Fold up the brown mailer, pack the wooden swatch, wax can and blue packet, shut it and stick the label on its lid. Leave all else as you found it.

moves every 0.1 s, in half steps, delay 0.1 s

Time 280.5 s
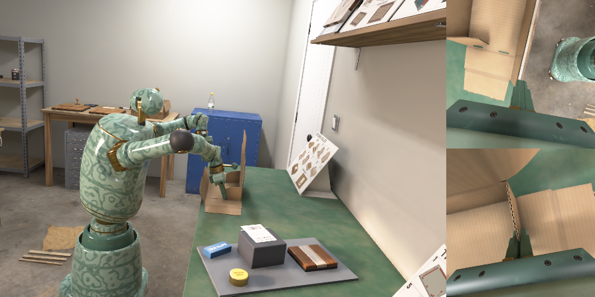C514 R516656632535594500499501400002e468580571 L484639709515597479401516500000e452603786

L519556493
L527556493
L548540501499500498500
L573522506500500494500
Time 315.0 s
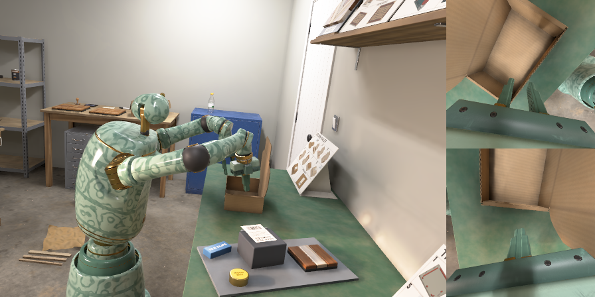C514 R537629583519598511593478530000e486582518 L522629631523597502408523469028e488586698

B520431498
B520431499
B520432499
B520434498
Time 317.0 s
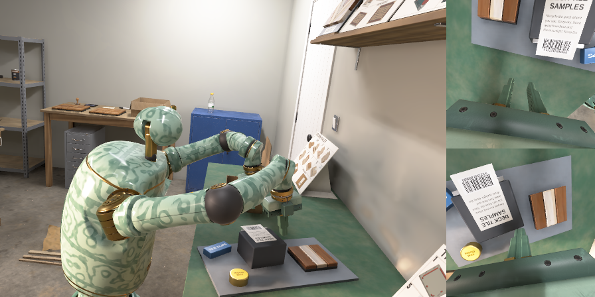C514 R559629502519597511593478529000e506582437 L544629549523597502407523470028e511586617

hold
R541500487 L542498483
R585500472501498498500 L585498463501498498500
R605502467 L604502454
R605502467501496498500 L604502456501498498500
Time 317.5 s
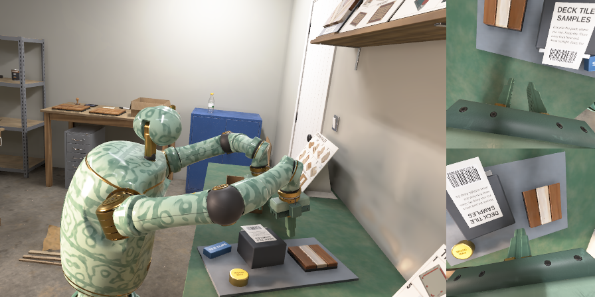C514 R570629498520597512593478530000e510586442 L555629545523597502407523470028e516588607

R599510472501496496500 L601508459
R594526474 L594524462
R575558484 L576558471
R551580495 L554578484
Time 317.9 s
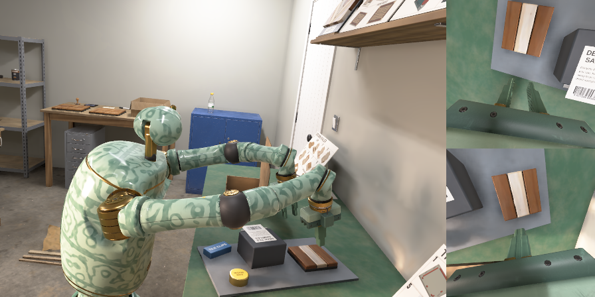C514 R591633492520597513592477531000e516595458 L576633537523597503408523469028e520595589

R525556501 L529556493
R508518500
hold
L498498499
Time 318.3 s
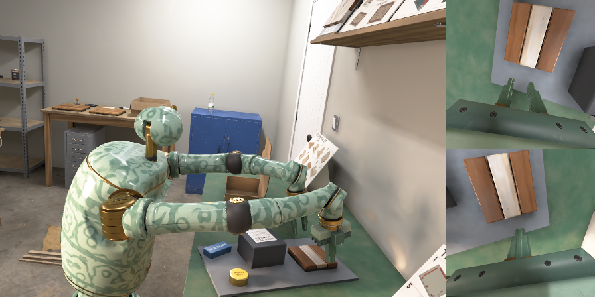C514 R596642492521597513592476531000e517599461 L581642536524597503408524469028e521600587

R499502502 L501504498
R496518507 L503522490
R494532515 L502542484
R494544515e502514494 L502556484
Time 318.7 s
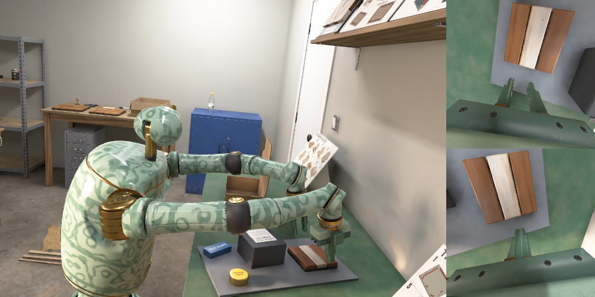C514 R596645493521597512592476531000e517601460 L582646534524597503408524469028e521603585

R494542513 L504554487
R493526510 L503534488
R493510510 L501514488
R494502515 L502500486
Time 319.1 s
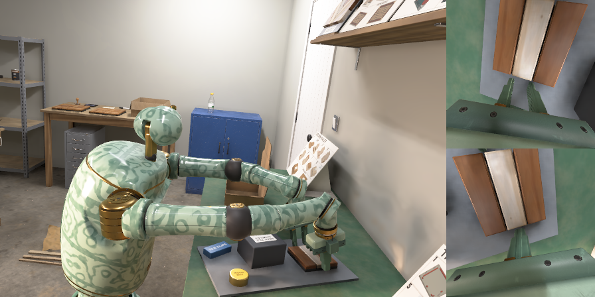C514 R595653496521597513592476531000e517603459 L583655532524597503408524469028e521608583

R493500517 L502498484
R494498515 L502498486
hold
L499498487496500499500
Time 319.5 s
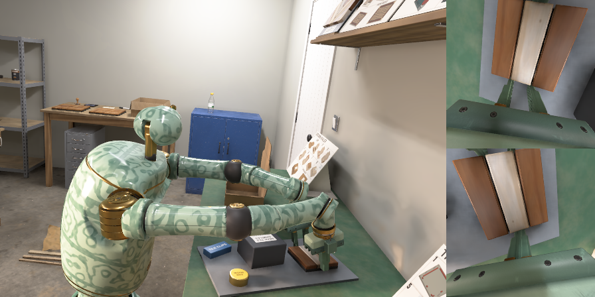C514 R595653496522597511592476530000e517603460 L584655530524597505408524469028e521608580

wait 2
R493498519
R492494521 L500492485
R494468521506496502500 L500466485
R494440521 L498438485
